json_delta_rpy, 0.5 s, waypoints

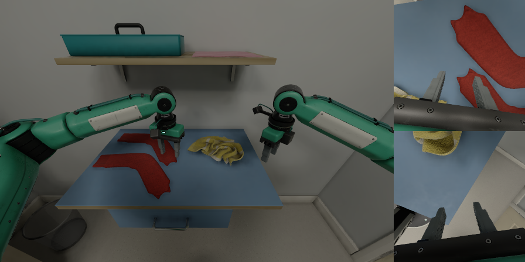R 517 -264 936, -1 -3 -100, 62 -78 2, 50. L 545 103 923, -2 0 -100, 30 95 0, 50. Base. Head 0 33. Camera 145 -1 1285, 83 0 -55, 0 -100 0

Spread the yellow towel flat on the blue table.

{"right": {"position": {"x": 84.1, "y": 39.4, "z": -9.4}, "rotation": {"roll": -2.2, "pitch": 0.8, "yaw": 31.5}}, "left": {"position": {"x": 124.0, "y": -68.4, "z": -20.5}, "rotation": {"roll": -0.2, "pitch": -0.6, "yaw": -3.9}}, "base": {"forward": -0.1, "left": 0.0, "turn_left": 0.0}}
